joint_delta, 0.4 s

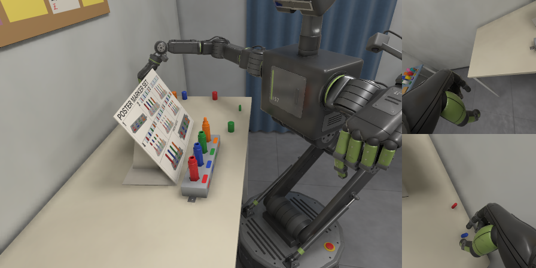R joints 102 93 -95 75 98 -62 -19, 418 -637 94, 0 0 -100, 100 -3 0, 13, tips 15 27 125, 15 67 126, 7 44 74, -10 40 66, -22 39 59. L joints 131 88 -80 108 98 -102 17, 339 429 302, 0 0 -100, -100 9 0, 27, tips 15 -17 125, 15 -75 125, 6 -44 74, -10 -41 66, -21 -39 59. Torso joints 279. Base. Camera 700 627 599, -34 -78 -53, -89 44 -8

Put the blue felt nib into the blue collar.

R476427491376518532486499t500500500i500500500m500500500r500500499l500500500 Lt500500500i500499500m500500500r500500500l500500500 B500500500
